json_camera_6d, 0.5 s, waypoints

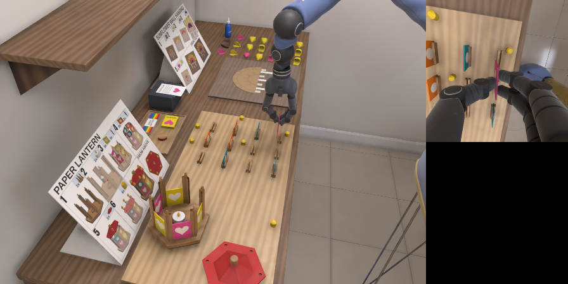R 246 -89 1381, 7 78 62, 98 6 -19, 0, tips 0 -11 176, 15 9 178, -15 9 177. Base. Camera 1742, 1 -77 -64
{"arm": {"position": [0.246, -0.089, 1.381], "rotation": [0.190, -0.622, 0.760, 0.979, 0.063, -0.193], "gripper": 0.000, "thumb": [0.000, -0.011, 0.176], "index": [0.015, 0.009, 0.178], "middle": [-0.015, 0.009, 0.177]}, "base": [0.000, 0.000, 0.000]}

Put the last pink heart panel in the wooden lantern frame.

{"arm": {"position": [0.121, -0.046, 1.229], "rotation": [-0.201, -0.605, 0.770, 0.975, -0.199, 0.098], "gripper": 0.000, "thumb": [0.000, 0.001, 0.171], "index": [0.015, 0.000, 0.174], "middle": [-0.015, 0.000, 0.173]}, "base": [0.000, 0.000, -0.001]}
